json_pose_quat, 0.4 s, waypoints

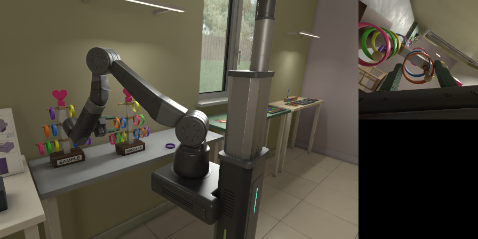R 572 22 179, 2 -99 -13, 60 -9 79, 60. Base. Camera -419 636 522, 63 -73 -27, -75 -66 3
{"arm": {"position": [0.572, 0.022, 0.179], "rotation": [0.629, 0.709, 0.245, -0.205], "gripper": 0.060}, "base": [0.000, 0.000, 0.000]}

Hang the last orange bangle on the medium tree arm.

{"arm": {"rotation": [0.629, 0.709, 0.247, -0.201], "gripper": 0.076}}
